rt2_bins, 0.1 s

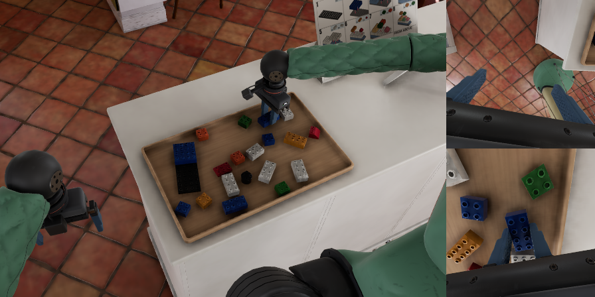R 763 -13 34, 0 0 -100, 93 37 0, 30. L 406 559 230, 0 0 -100, 0 -100 0, 110. Base. Camera -48 359 1033, 58 -16 -80, -26 -97 1

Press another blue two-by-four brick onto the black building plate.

0 127 130 137 128 128 130 208 128 128 128 128 128 128 0 128 128 128
